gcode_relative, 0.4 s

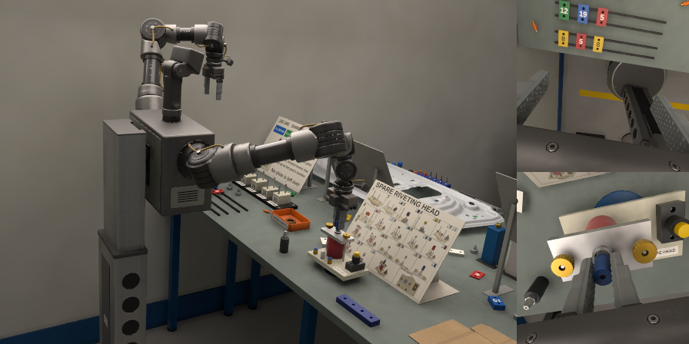R 542 -339 160, 0 0 -100, 10 -100 0, 18. L 389 419 462, 0 0 -100, 0 -100 0, 110. Base. Camera -650 -1840 961, 47 82 -32, 88 -47 7

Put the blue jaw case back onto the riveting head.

T1 G91 G1 X0.0 Y-0.2 Z-2.0 A0.1 B0.1 C0.0 S35.7
